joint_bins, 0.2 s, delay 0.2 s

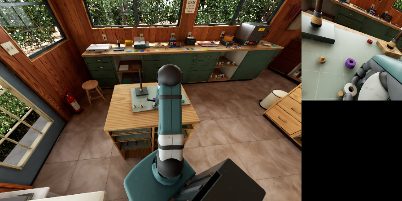R joints 33 35 121 -16 27, 527 -268 8, 24 17 -96, 59 -81 0, 10, tips 18 27 106, 18 63 108, 7 43 72. Torso joints 649. Base. Camera 7 128 723, 58 -39 -71, -56 -83 0

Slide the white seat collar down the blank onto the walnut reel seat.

128 128 128 128 128 21 128 126 128 128 130 129 128 128 127 128 128 128 128
